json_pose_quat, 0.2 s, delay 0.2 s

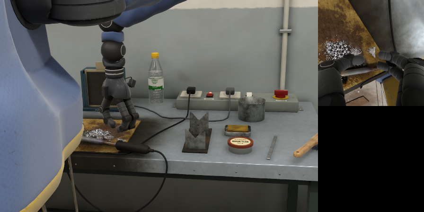R 674 -108 50, 0 0 -100, -60 -80 0, 32, tips 0 -28 159, 15 26 160, -15 26 160. Camera -696 -507 555, 94 18 -29, 18 -98 -3
{"arm": {"position": [0.674, -0.108, 0.050], "rotation": [0.000, 0.948, -0.317, 0.000], "gripper": 0.032, "thumb": [0.000, -0.028, 0.159], "index": [0.015, 0.026, 0.160], "middle": [-0.015, 0.026, 0.160]}}

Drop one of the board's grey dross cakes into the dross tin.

{"arm": {"position": [0.673, -0.111, 0.027], "rotation": [0.000, 0.947, -0.321, 0.000], "gripper": 0.028, "thumb": [0.000, -0.026, 0.159], "index": [0.015, 0.024, 0.160], "middle": [-0.015, 0.024, 0.160]}}
